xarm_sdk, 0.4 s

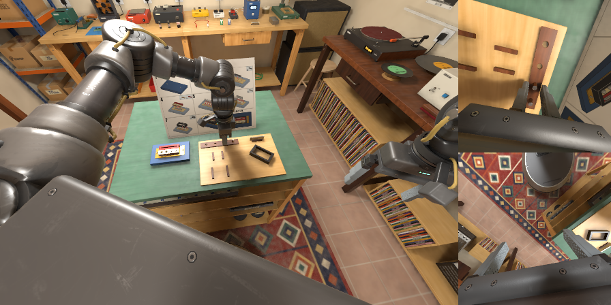R 390 -238 236, 0 0 -100, 0 100 0, 110. L 554 213 36, 0 0 -100, 87 49 0, 24. Base. Head 21 54. Camera 119 26 595, 55 21 -81, 35 -94 0
right.set_servo_cartesian([390.3, -238.4, 236.1, 180.0, 0.0, 179.9])
right.set_gripper_position(850)
left.set_servo_cartesian([554.4, 212.8, 36.5, 180.0, 0.0, 119.4])
left.set_gripper_position(184)
base.move(0.0, 0.0, 0.0)
head.move(20.6, 54.2)

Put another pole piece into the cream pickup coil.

right.set_servo_cartesian([390.2, -238.3, 236.1, 180.0, 0.0, 179.9])
left.set_servo_cartesian([554.5, 212.8, 36.3, 180.0, 0.0, 119.4])
left.set_gripper_position(0)
